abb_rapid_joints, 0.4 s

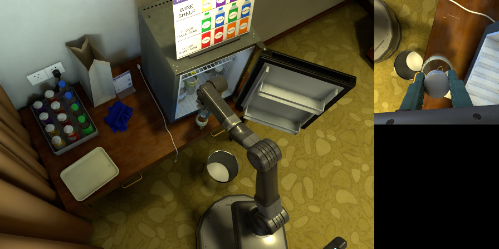R joints -32 39 51 12 94 74, 558 296 935, -17 14 -97, 65 76 -1, 32. Torso joints 270. Base. Camera -70 536 2343, 38 -10 -92, -6 -99 9
MoveAbsJ [-32.3,39.1,50.6,12.3,94.2,73.7], vmax, fine, tool0;
g_MoveTo 31.5;
Set_torso [269.7];
Set_base [0.0,0.0,0.0];

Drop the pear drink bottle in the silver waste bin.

MoveAbsJ [-32.2,38.3,48.9,12.3,96.3,73.8], vmax, fine, tool0;
g_MoveTo 26.7;
Set_base [-0.1,-0.1,0.0];
